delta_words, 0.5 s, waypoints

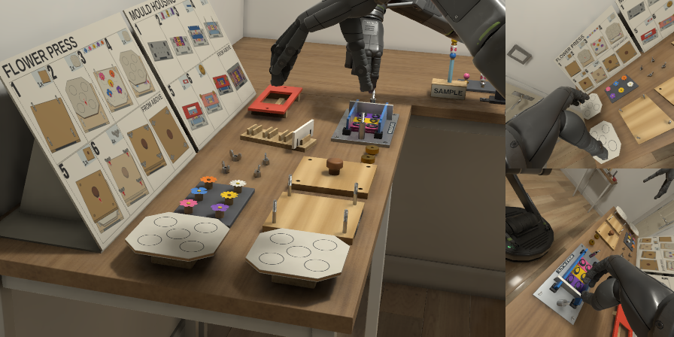R 263 455 1668, -6 100 7, -14 6 -99, 13, tips 15 33 125, 24 60 126, 6 60 125, -10 41 65, -21 39 59. L 105 282 1055, 0 100 0, 97 0 -25, 96, tips 15 12 123, 21 -106 124, 4 -106 125, -13 -107 122, -28 -104 102. Base. Camera 1340, 1 37 93, 100 -3 0

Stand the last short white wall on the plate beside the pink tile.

R left 38 up 19 near 45 tipnear 1 cw 29 tipright 1 open 1t500500500i500501500m500501501r500500499l500500501 L right 0 B500500500
